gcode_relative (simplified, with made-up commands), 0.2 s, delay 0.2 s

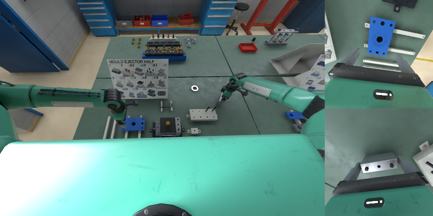R 586 -484 39, 0 0 -100, -84 54 0, 110. L 397 212 136, 0 0 -100, -100 1 0, 110. Base. Head -2 61. Camera 121 -3 750, 48 -1 -88, -3 -100 0

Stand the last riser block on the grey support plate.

T1 G91 G1 X-0.1 Y0.4 Z3.6 A0.1 B0.2 C0.0 S85.6
